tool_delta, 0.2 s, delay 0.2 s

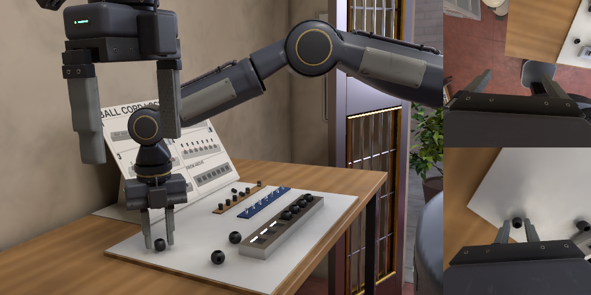R -136 334 777, 0 100 0, 96 0 27, 31. L -87 72 417, 0 100 0, 45 0 89, 110. Camera 369, -1 20 98, 100 5 0

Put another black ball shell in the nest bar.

R500500500500500500485 L500500500500500500500
